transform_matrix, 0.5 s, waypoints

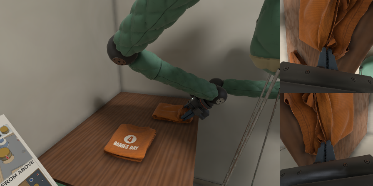R 545 -236 28, 61 34 -72, 63 35 69, 4. L 479 -117 28, 61 34 -72, -63 -35 -70, 3. Base. Camera 26 562 501, 71 -59 -38, -65 -76 -4
right matrix: -0.482 0.631 0.608 0.545 0.876 0.346 0.335 -0.236 0.001 0.694 -0.720 0.028; gripper: 0.004
left matrix: 0.487 -0.626 0.609 0.479 -0.874 -0.350 0.338 -0.117 0.002 -0.696 -0.718 0.028; gripper: 0.003
base: 0.000 0.000 0.000

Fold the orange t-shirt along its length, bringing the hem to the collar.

right matrix: -0.482 0.630 0.609 0.545 0.876 0.346 0.336 -0.236 0.001 0.695 -0.719 0.024; gripper: 0.000
left matrix: 0.487 -0.626 0.610 0.479 -0.874 -0.350 0.338 -0.117 0.002 -0.697 -0.717 0.023; gripper: 0.000
